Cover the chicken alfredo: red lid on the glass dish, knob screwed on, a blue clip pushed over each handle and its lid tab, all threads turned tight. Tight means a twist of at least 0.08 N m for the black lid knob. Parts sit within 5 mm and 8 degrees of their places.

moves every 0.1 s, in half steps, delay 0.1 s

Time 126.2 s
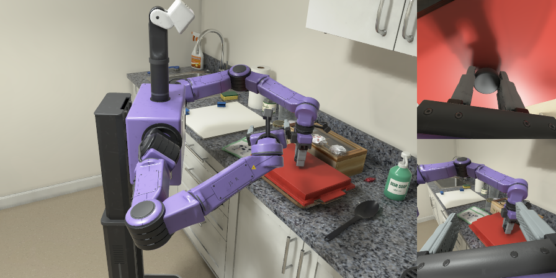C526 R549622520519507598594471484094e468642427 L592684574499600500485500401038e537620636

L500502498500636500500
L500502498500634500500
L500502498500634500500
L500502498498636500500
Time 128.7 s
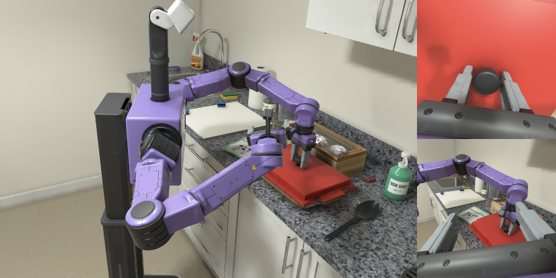C526 R549622520519507598594471484094e468642427 L592685574500600500449500586047e536617635

L500500500500360500500
L500500500500360500500
L500500500500360500500
L500500500500360500500
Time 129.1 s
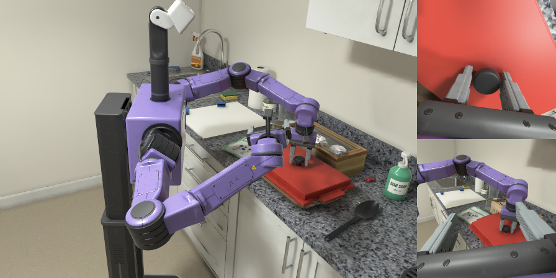C526 R549622520519507598594471484094e468641427 L592685574499600500403499524047e536618635

L500500500500360500500
L500500500500360500500e502512504
L500500502500360500500
L500500502502360500500
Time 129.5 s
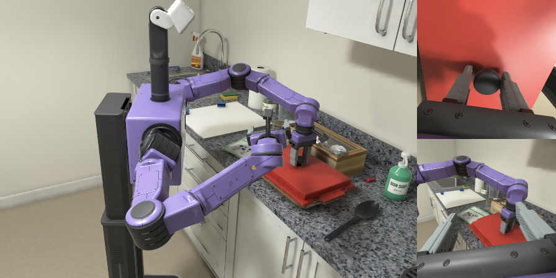C526 R549622520519507598594471484094e468642427 L592685574500600500416499446047e536619636

L500498500502360500500
L500500500502360500500
L498500498500360500500
L498500500500360500500
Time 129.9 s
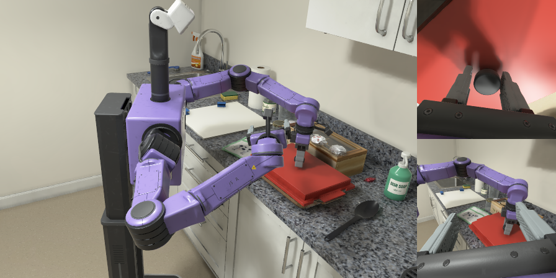C526 R549622520519507598594471484094e468642427 L592685574500600500481500402047e537620636

L500500500500362500500
L500500502500360500500
L500500500500360500500
L500500500500360500500
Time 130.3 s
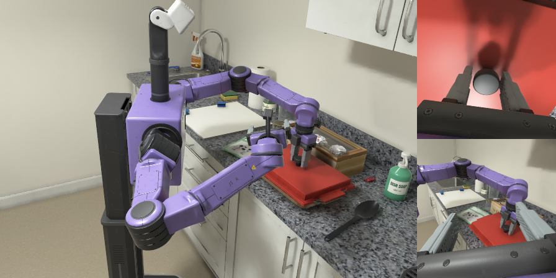C526 R549622520519507598594471484094e468642427 L592685574500600500558500419047e537622637

L500500500500360500500
L500500500500360500500
L500500500500360500500
L498500500500368500500
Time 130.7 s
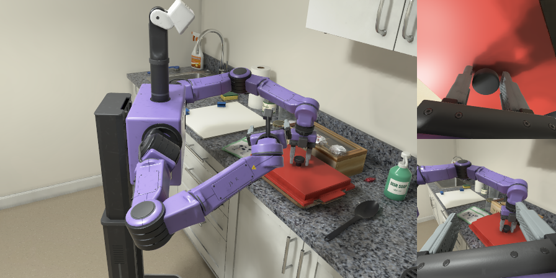C526 R549622520519507598594471484094e468642427 L592685574500600500599500486047e537624637

L500500502500406502500
L500500500500448502500
hold
L500500500500496500460
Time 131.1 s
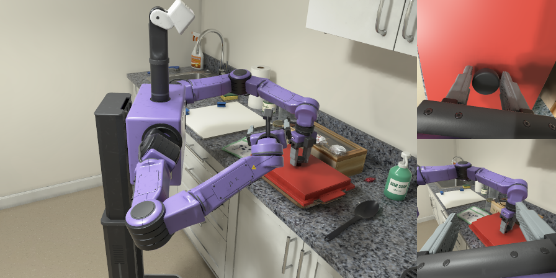C526 R549622520519507598594471484094e468642427 L592685574499600500589501545047e537625637

L500500500500500500460
L498500500500502500460
L500500502500502500490
L498500500500508500490
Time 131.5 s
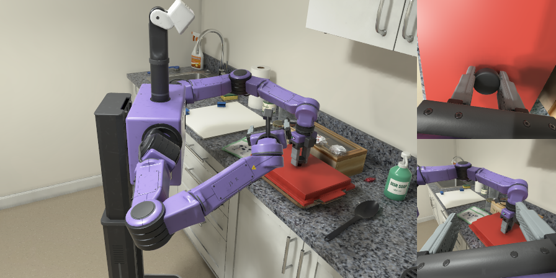C526 R549622520519507598594471484094e468642427 L592685574499600500588501547038e537625637

L500500500500544500490
L500500500500588500500
L500500500500622498500
L500500500500636498500
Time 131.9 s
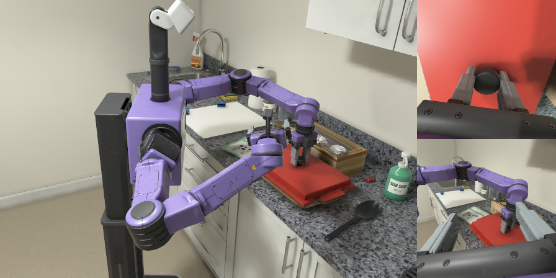C526 R549622520519507598594471484094e468642427 L592685574499600500596501527038e537624637

L500500500500640500500
L500500500500640500500
L500500500500640500500
L500500500498640500500
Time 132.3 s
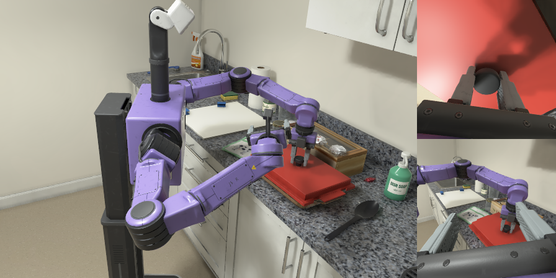C526 R549622520519507598594471484094e468642427 L592685574499600500587501451038e537622636

L500500500498640500500
L500500500498640500500
L500500500498640500500
L500500500498640498500
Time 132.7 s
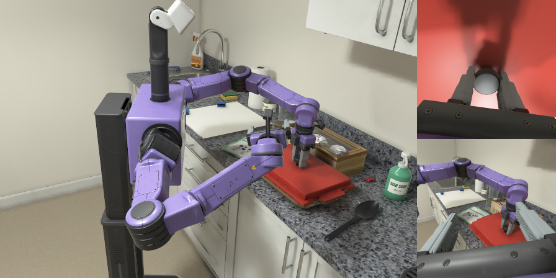C526 R549622520519507598594471484094e468642427 L592685574499600500524501403038e537621636

L500500500498640500500
L500500500498640500500
L500500500498640500500
L500500500498640500500
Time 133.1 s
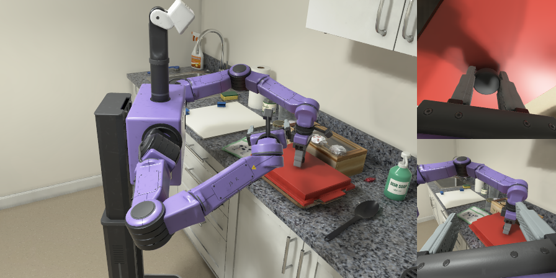C526 R549622520519507598594471484094e468642427 L592685574500600501446501416038e537619636

L500500500498640502500
L500500500498640502500
L500500500498640502500
L500500500500640502500
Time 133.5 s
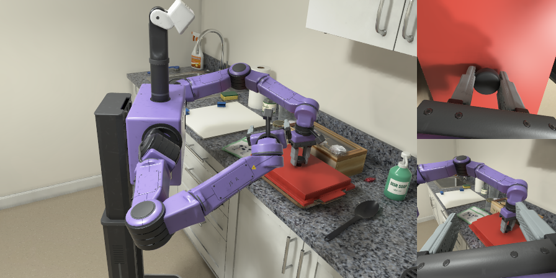C526 R549622520519507598594471484094e468642427 L592685574500600500400500491038e536618636

L500500500500640502500
L500500500500640502500
L498500500500640502500
L498500500500632502500
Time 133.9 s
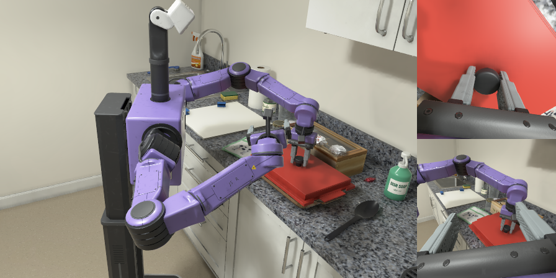C526 R549622521519507598594471484094e468642427 L592685574500600500419500559038e536617635

L498500500500594502500
hold
L500500500502518500500
hold
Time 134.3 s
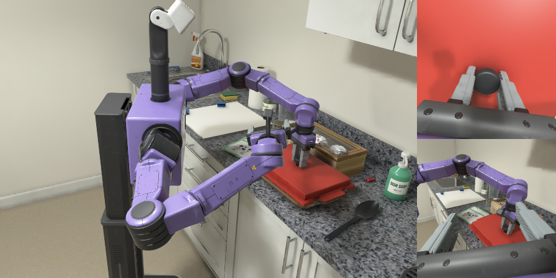C526 R549622520519507598594471484094e468642427 L592685574500600499466500594038e536617635

hold
hold
L500500500500500500510
L500500500500500500509
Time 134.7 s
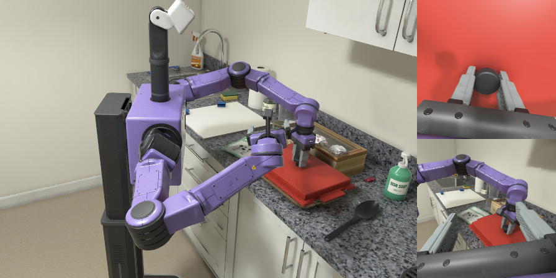C526 R549622521519507598594471484094e468642427 L592685574500600499468500595038e536617635

hold
hold
L498498502502476500500
L498498502502432500500
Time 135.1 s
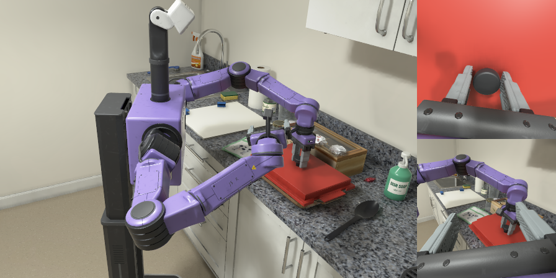C526 R549622520519507598594471484094e468642427 L592685574500600499468500595047e536617635

L500498500500392500500
L500500500500370500500
L500500500500362500500
L500500502500360500500
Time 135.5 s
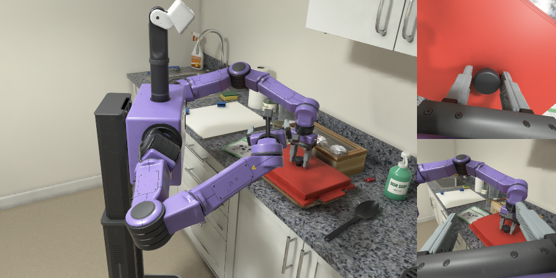C526 R549622520519507598594471484094e468642427 L592685574500600500415500553047e536617635

L500500500500360500500
L500500500500360500500
L500500500500360500500
L500500500500360500500
